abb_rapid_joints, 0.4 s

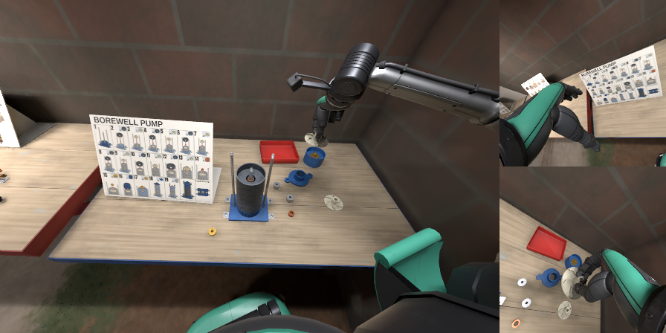R joints 111 84 -96 125 59 -91 71, 449 -377 1027, -7 -9 -99, 83 -55 -1, 11, tips 15 32 124, 24 58 125, 6 60 126, -10 43 56, -22 42 51. L joints 92 63 -40 120 79 -109 47, 426 247 1210, 0 0 -100, -100 0 0, 96, tips 15 12 123, 21 -106 124, 4 -106 125, -13 -107 122, -28 -104 102. Torso joints 255. Base. Head -20 40. Camera 128 -29 1309, 64 -26 -72, -34 -94 4
T_ROB_R: MoveAbsJ [110.6,83.7,-95.7,124.8,59.3,-90.6,70.6], vmax, fine, tool0;
T_ROB_R: g_MoveTo 11.3;
T_ROB_R: Set_thumb [15.3,32.5,124.2];
T_ROB_R: Set_index [23.8,57.9,124.8];
T_ROB_R: Set_middle [5.8,59.7,125.8];
T_ROB_R: Set_ring [-10.0,43.4,55.7];
T_ROB_R: Set_little [-21.8,41.9,51.1];
T_ROB_L: MoveAbsJ [91.7,62.6,-39.7,119.8,79.5,-108.7,47.3], vmax, fine, tool0;
T_ROB_L: g_MoveTo 96.0;
T_ROB_L: Set_thumb [15.1,12.0,123.1];
T_ROB_L: Set_index [21.1,-105.7,124.2];
T_ROB_L: Set_middle [4.0,-106.2,125.3];
T_ROB_L: Set_ring [-12.5,-106.9,121.5];
T_ROB_L: Set_little [-28.1,-104.4,102.2];
Set_torso [255.4];
Set_base [0.0,0.0,0.0];
Set_head [-20.0,40.1];

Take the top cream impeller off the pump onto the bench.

T_ROB_R: MoveAbsJ [101.9,89.9,-99.5,114.3,52.0,-76.9,68.3], vmax, fine, tool0;
T_ROB_R: g_MoveTo 0.3;
T_ROB_R: Set_thumb [16.3,51.1,118.1];
T_ROB_R: Set_index [22.5,51.2,122.5];
T_ROB_R: Set_middle [5.8,47.7,119.8];
T_ROB_R: Set_ring [-10.2,43.1,55.6];
T_ROB_R: Set_little [-21.2,41.0,51.7];
T_ROB_L: MoveAbsJ [91.7,62.6,-39.8,119.8,79.4,-108.7,47.3], vmax, fine, tool0;
